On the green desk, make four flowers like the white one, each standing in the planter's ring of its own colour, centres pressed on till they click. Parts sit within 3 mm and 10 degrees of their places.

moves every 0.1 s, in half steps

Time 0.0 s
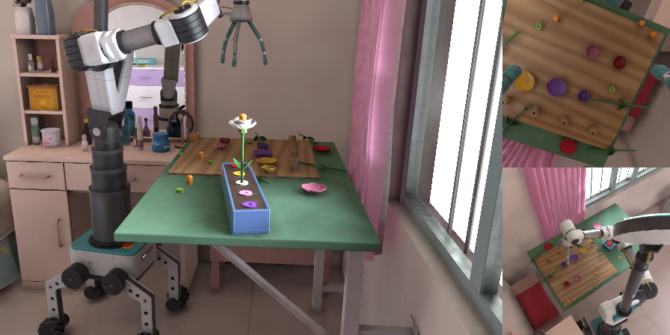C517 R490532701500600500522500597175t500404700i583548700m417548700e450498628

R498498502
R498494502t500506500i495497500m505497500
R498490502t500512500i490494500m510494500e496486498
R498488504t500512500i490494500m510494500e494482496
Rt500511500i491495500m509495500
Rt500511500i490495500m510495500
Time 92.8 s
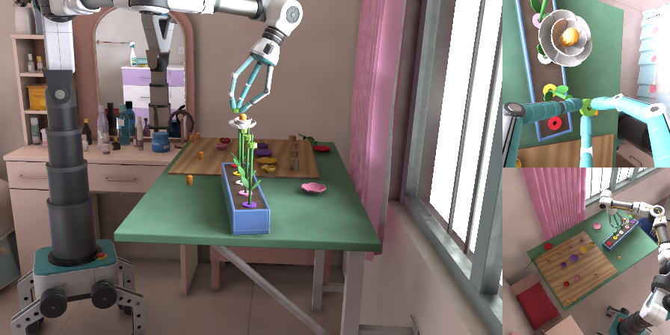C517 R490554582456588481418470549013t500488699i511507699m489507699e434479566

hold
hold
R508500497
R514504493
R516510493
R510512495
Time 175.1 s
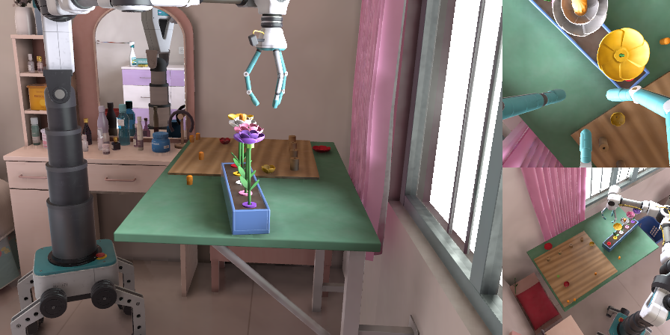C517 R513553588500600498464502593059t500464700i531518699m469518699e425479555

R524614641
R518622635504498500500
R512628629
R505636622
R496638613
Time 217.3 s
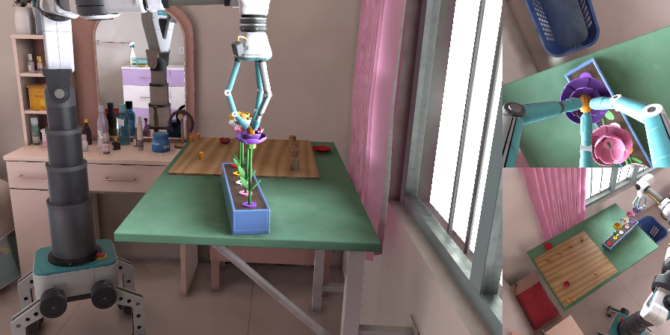C517 R499553518499600500439500579012t500487700i511506700m490506700e409484541

R496494502
R496492502
R496490502
R496488502
hold
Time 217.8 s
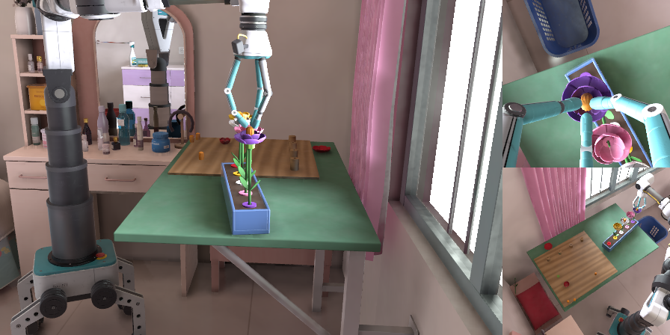C517 R499552518499600500439500580012t500487700i511506700m489507700e409483541

R496492502
hold
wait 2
R494498502
R492500501
R490502501
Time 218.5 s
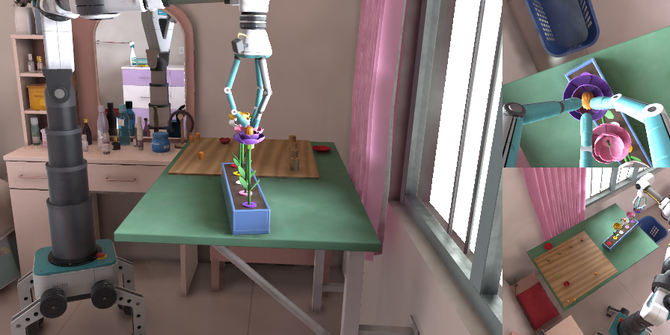C517 R499552517499600500439500579012t500487700i511506700m489507700e409483541

R490504501
R492504501
hold
R494502502
hold
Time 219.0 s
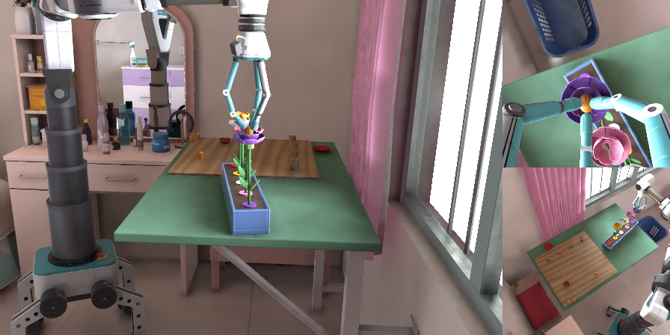C517 R499553517499600500439500580012t500487700i511506700m489507700e408483540

R494500502
R496500502
hold
R496500502
R496500502
Rt500501500i500501500
R496500502t500501499
R496502502m500499500
R496496502i500500499
R496496502
Rm500499500
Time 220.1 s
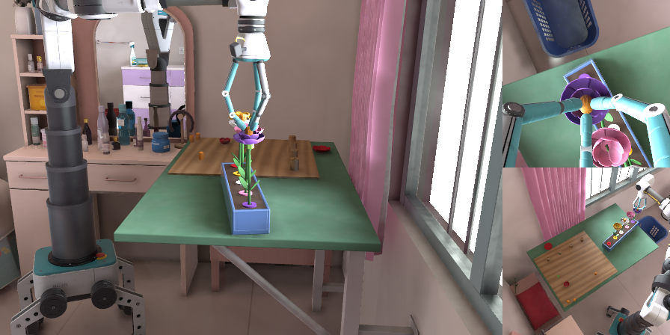C517 R498554517499600500439500579013t500488699i511507699m489506700e408484540

hold
Ri500500501
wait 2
R498498504
R500498504
R502498506
R504496506
R502496506i499499499
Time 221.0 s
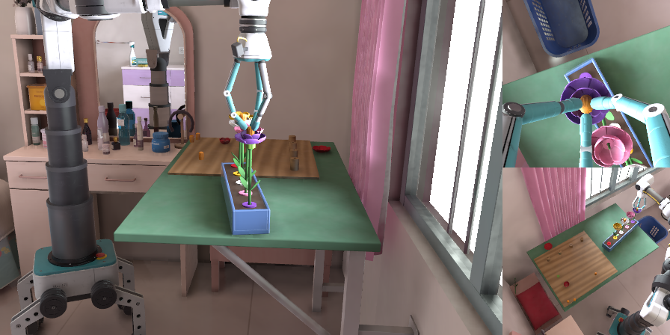C517 R499554518499600500439500580013t500488699i511507700m489506700e409484541

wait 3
Rt500500501i499500500
hold
R496496502m501500499
hold
R496494502
Rt500501499i500500501m500500501
hold
Rt500500499
R496494502t500499500
Ri500500499
hold
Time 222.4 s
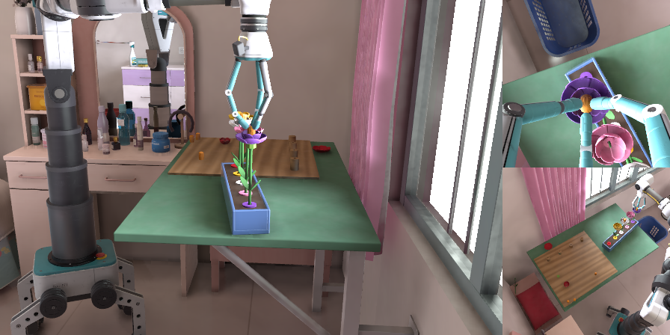C517 R500553518499600500439500579012t500487699i510506700m489506700e409484541

R496494502
hold
R496492502
R496490502
R496488502
R496488502
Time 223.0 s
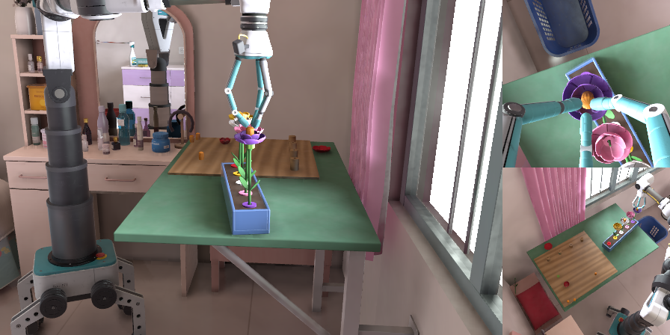C517 R500552518499600500439500580012t500487699i511506699m489506700e409484541

hold
hold
hold
hold
R494498502
R492502501
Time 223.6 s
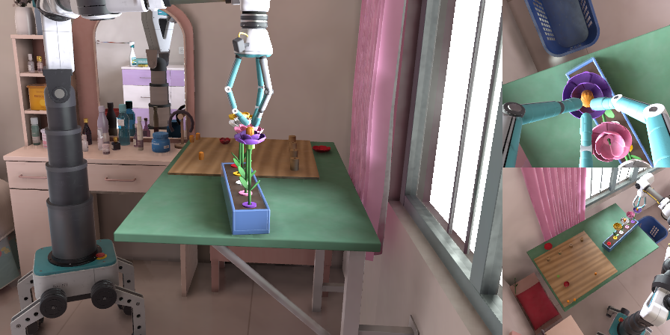C517 R500552518499600500439500579012t500487699i511506699m489506700e409483541

R490504499
R490506497
R492506499
R494504500
R494502502
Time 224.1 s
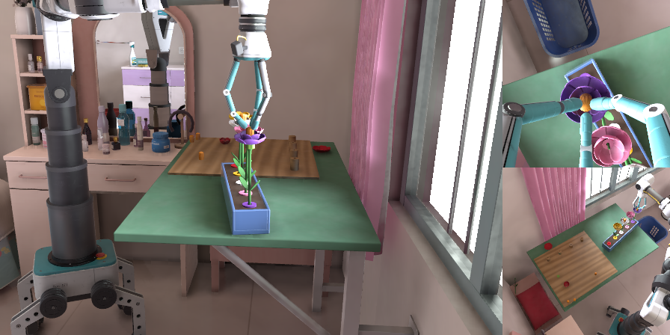C517 R499553517499600500439500579012t500487699i511506699m489506700e408484541

R494502502
hold
R496500502
R496500502
hold
R496500502
R496496502i501500501
hold
Rm500500499
hold
